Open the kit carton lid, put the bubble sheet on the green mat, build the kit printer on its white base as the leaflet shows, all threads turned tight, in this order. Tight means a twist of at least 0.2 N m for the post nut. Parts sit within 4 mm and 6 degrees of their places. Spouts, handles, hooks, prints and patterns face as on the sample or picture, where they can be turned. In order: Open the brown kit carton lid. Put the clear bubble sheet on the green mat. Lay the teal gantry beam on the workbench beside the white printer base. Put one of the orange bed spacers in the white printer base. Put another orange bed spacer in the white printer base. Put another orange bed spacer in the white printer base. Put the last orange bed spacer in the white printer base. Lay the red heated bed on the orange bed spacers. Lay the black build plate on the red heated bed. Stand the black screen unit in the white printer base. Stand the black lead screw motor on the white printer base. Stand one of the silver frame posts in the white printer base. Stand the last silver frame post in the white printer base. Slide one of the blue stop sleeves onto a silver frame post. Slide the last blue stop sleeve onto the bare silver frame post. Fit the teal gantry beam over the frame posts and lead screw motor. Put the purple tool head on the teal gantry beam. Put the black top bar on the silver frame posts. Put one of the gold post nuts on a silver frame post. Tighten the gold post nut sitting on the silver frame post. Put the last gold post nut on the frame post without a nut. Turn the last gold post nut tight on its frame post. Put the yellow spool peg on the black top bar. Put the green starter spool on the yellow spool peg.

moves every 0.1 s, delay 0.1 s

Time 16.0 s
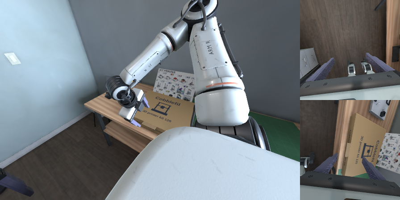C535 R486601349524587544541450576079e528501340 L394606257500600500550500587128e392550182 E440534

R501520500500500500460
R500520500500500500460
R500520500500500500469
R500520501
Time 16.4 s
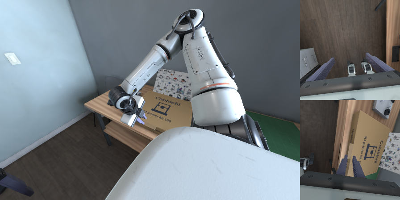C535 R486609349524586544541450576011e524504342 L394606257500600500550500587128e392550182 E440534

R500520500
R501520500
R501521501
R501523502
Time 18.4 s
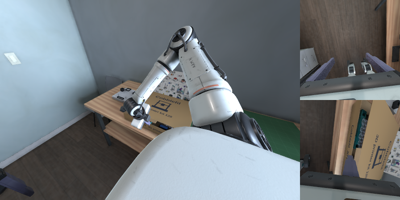C535 R493625361524587544541450576000e526512346 L394607257500600500550500587128e392550182 E440534

R511450512502508503500
R514449514504511505500
R516450518505513505500
R517452522505512505500
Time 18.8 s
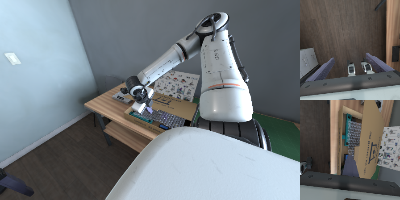C535 R496603366523587544552451570000e545505341 L394607257500600500550500587128e392550182 E440534

R517453526507510505500
R517454529509508504500e524488480
R518455532510507504500
R519457534510506505500
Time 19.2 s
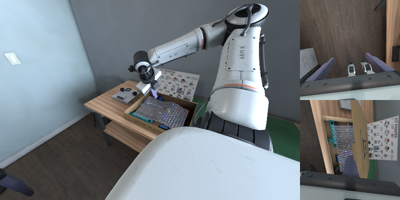C535 R504582376522584549566450556000e559501333 L394606257500600500550500587128e392550182 E440534

R520460536510506506500
R521462537510506506500
R521465539510506506500
R522467541510506507500
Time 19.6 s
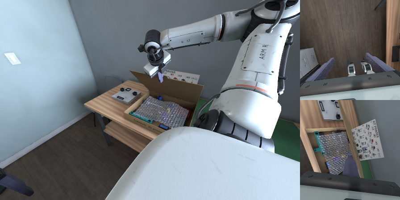C535 R512564392520579559575449542000e568500325 L394606257500600500550500587128e392550182 E440534

R523471543510505508500
R524474544510504508500
R524478545510504509500
R524481546509504510500
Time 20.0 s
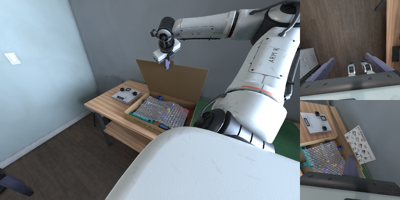C535 R523550411516572568584454529000e574502323 L394606257500600500550500587128e392550182 E440534

R525484547509504510500
R526488548509504510500
R526491548509503511500
R526494549508503511500
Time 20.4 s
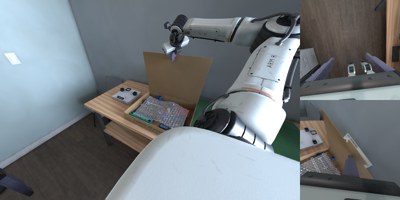C535 R536543434509563577593467517000e578511326 L394606257500600500550500587128e392550182 E440534

R525498548508503512500
R524501547508502512500
R522503543507501511500
R519505538506501510500e491518516
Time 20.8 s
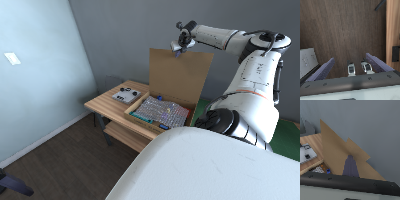C535 R546542453502556583597481511000e577518331 L394606257500600500550500587128e392550182 E440534

R516505533505501509500e489516515
R514505528504501508500
R511505524504501507500
R509505519503501506500
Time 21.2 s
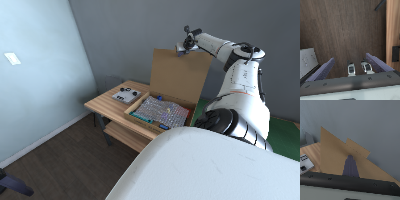C535 R554544468495550586599494509000e573527338 L394606257500600500550500587128e392550182 E440534

R506504513
R504502508501500502500
hold
R501500501
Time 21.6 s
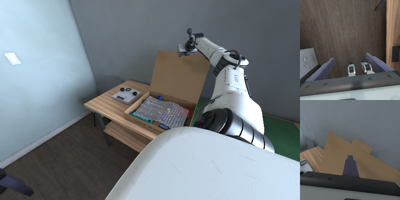C535 R557546474493548588600500508000e568532342 L394606257500600500550500587128e392550182 E440534

hold
R499500500
R499500499
R499503493499501500500
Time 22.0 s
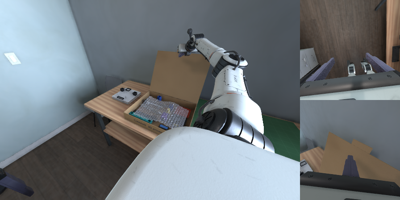C535 R557546474492547588600500508000e568533342 L394606257500600500550500587128e392550182 E440534

R498508486497501501500
R497516475493502503500
R496525465489503504500
R497531458487504505500
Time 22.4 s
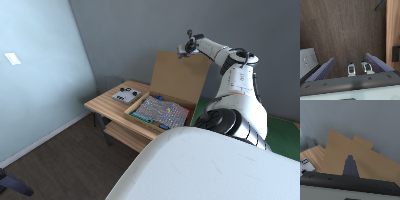C535 R556550468493551586600503506000e574529337 L394606257500600500550500587128e392550182 E440534

R496534454485504505540
R495535452483505505540
R495535452482506505540
R495534453482506505540
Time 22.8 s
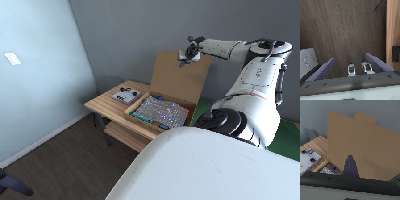C535 R554564448494568573599511498006e582521327 L394606257500600500550500587128e392550182 E440534

R495533454483507504533
R495533454483507504500e505496492
R495534455482507504500e504499495
R495534455482508503500e501497497
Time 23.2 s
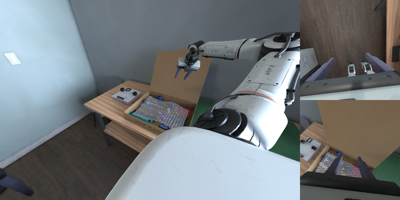C535 R553579427496584555597516484060e585517322 L394606257500600500550500587128e392550183 E440534

R495535455483508502500e500497498
R495536456483508502500
R496537457483508501500
R496539458484508501500
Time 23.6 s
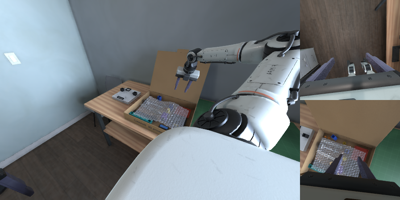C535 R550595407498595532594513467060e586516320 L394606257500600500550500587128e392550183 E440534

R496540460485508501500
R496541465486507500500
R497541471487506499500
R498533481490505499500
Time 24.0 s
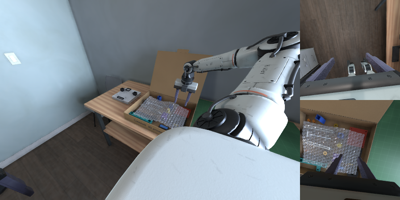C535 R548615388499600507588504453060e583518325 L394606257500600500550500587128e392550183 E440534

R500520492495503500500
R500509497498501500500
R500503499
R500500501
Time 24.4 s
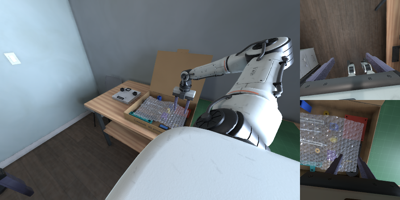C535 R548623384500600500586500450060e581520327 L394606257500600500550500587128e392550182 E440534

hold
hold
hold
R499506499
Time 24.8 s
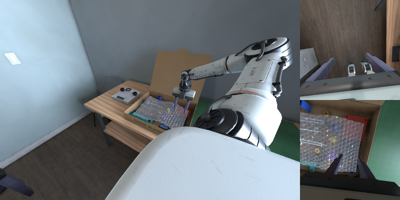C535 R548623385500600500586500450060e582520327 L394606257500600500550500587128e392550182 E440534

R499513497
R498521496e499509505
R497526495
R497527495
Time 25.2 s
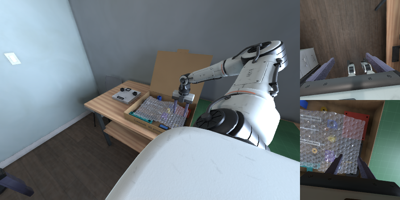C535 R547631383500600500586500450060e581523330 L394606257500600500550500587128e392550182 E440534

R497526495
R498523496
R499519498
R500515500
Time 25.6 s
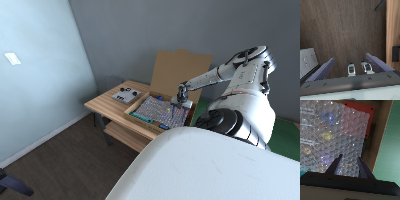C535 R546641381500600500586500450060e579526332 L394606257500600500550500587128e392550182 E440534

R500513500
R500510500
R500507500
R501504500
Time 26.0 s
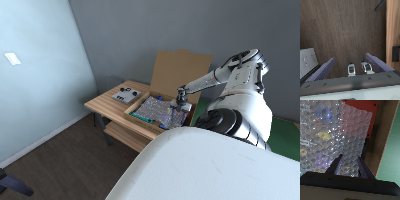C535 R546646382500600500586500450060e577529335 L394606257500600500550500587128e392550182 E440534

R501502500
hold
R501502500499500500490
R501502500500500500490
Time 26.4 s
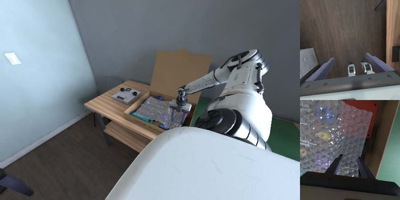C535 R546646382500600500586500450060e577529335 L394606257500600500550500587128e392550183 E440534

R500502500500500500490
hold
hold
R501502500500500500490
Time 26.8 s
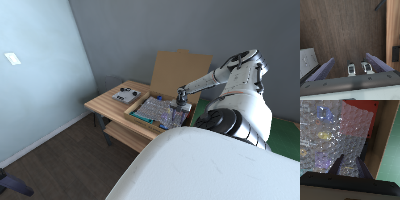C535 R546646382500600500586500450051e577529335 L394606257500600500550500587128e392550183 E440534

R501502500500500500490
R500502500500500500490
hold
R501502499500500500490
R501502499500500500490
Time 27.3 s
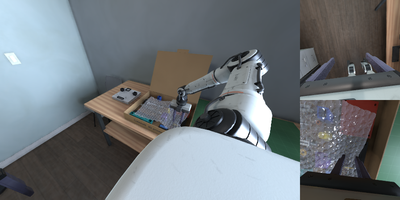C535 R546646382500600500586500450041e577529335 L394606257500600500550500587128e392550183 E440534

R501502499499500500490
R500502500499500500490
R500502500500500500490
R500502500500500500490
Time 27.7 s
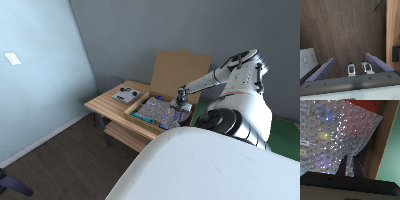C535 R546646382500600500586500450020e577529335 L394606257500600500550500587128e392550183 E440534

R501502499500500500490
R501502499500500499494
R501502499499500499495
R500502499499500500500
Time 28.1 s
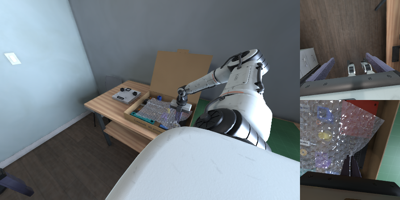C535 R546646382500600501586500450005e577529335 L394606257500600500550500587128e392550183 E440534

hold
hold
R501502500500500500490
hold
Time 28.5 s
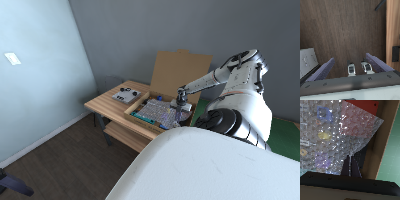C535 R546646382500600500586500450005e577529335 L394606257500600500550500587128e392550183 E440534

hold
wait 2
R500499500
R499494500
R495485503
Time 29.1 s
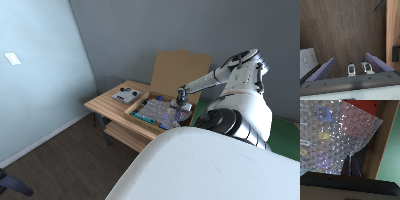C535 R546645382500600500586500450004e577528334 L394606257500600500550500587128e392550182 E440534

R491477505
R485471508503500501500e506494493
R481466511506500503500
R478463513508500504500
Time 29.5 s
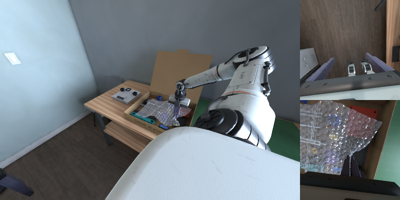C535 R541635385499600504586503450004e579526332 L394606257500600500550500587128e392550182 E440534

R475463514508500505500
R473463516508500505500
R472464516508500504500
R472465516508500504500
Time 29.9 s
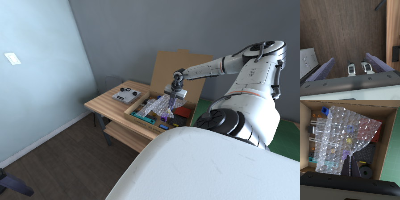C535 R530618391492598516586515451004e581522329 L394606257500600500550500587128e392550182 E440534

R471465517509500504500
R471465517509500504500e499504503
R471466517508500504500
R471466518508500505500
